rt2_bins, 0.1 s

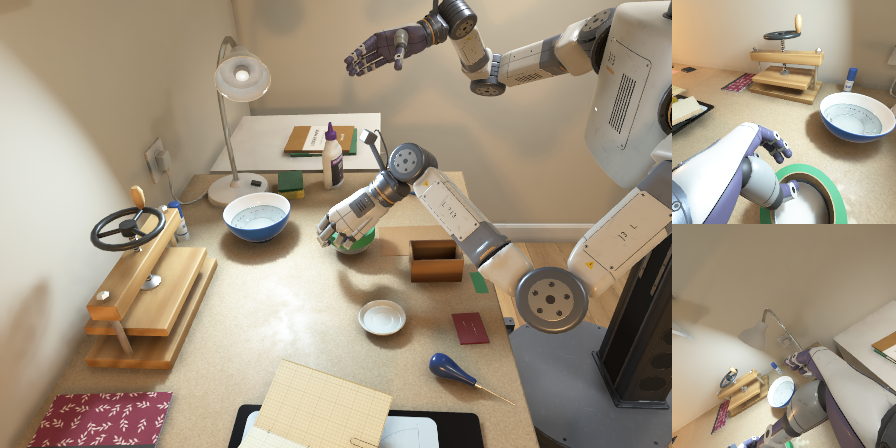R 570 -142 336, 44 83 -35, 88 -48 -5, 96, tips 15 -12 123, 21 106 124, 4 106 125, -13 107 122, -28 104 102. L 649 93 66, 35 -37 -86, -72 -69 0, 31, tips 15 -23 124, 24 -70 126, 6 -70 125, -10 -40 66, -22 -39 60. Camera 552 865 637, 10 -81 -58, -100 -8 -6

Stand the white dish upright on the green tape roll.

0 128 128 128 128 128 128 0 128 128 128 128 128 128 128 128 128 128 128 128 128 128 128 123 137 135 135 130 125 57 128 137 128 128 118 128 128 118 128 128 128 128 128 128 128
